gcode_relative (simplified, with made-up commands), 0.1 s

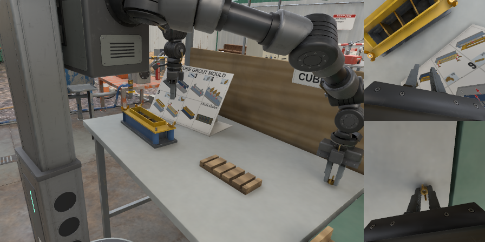R 518 -610 840, 0 0 -100, 2 -100 0, 18. L 469 80 972, -1 0 -100, 80 61 0, 28. Base. Camera -307 -736 1277, 67 65 -36, 71 -71 4

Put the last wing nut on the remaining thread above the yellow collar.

T1 G91 G1 X-0.2 Y0.7 Z23.2 A0.0 B0.0 C0.0 S0.0
